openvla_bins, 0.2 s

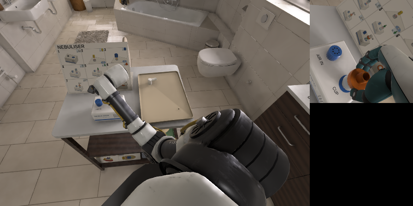R -221 -39 732, -1 62 78, -62 -62 48, 39, tips 14 18 124, 23 71 125, 7 72 125, -10 43 56, -22 42 51. Base. Head -47 52. Camera 701, 0 -62 -79

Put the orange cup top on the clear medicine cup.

128 128 128 128 165 175 64 128 128 128 128 128 128 128 128 128 128 128 128 128 128 128 128 128 128 128 128
